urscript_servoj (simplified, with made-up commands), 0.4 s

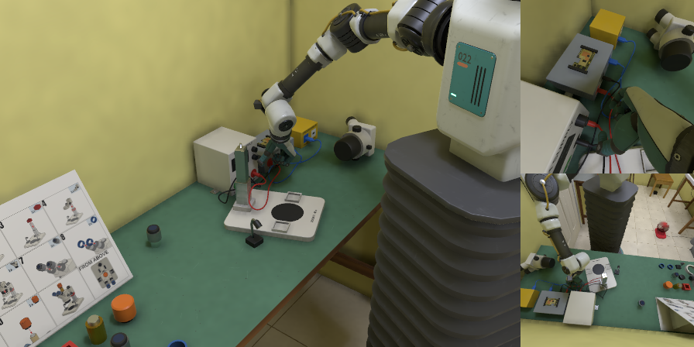R joints -43 75 70 -121 47 -17, 161 -668 788, 46 -19 -86, -84 -40 -36, 32, tips 15 15 112, 15 80 113, 7 44 74, -10 40 66, -21 39 60. Torso joints 419. Base. Camera 705 592 1570, -33 -80 -51, -92 40 -4
servoj([-0.7488, 1.3150, 1.2301, -2.1046, 0.8180, -0.2976])
rq_move(171)
set_thumb([0.015, 0.015, 0.112])
set_index([0.015, 0.080, 0.113])
set_middle([0.007, 0.044, 0.074])
set_ring([-0.010, 0.040, 0.066])
set_little([-0.021, 0.039, 0.060])
set_torso([0.419])
set_base([0.000, 0.000, 0.0000])

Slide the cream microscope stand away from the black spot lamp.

servoj([-0.7410, 1.3227, 1.1850, -1.7994, 0.8482, -0.3239])
rq_move(152)
set_thumb([0.014, 0.010, 0.114])
set_index([0.015, 0.083, 0.116])
set_ring([-0.010, 0.040, 0.065])
set_base([0.000, 0.000, -0.0001])
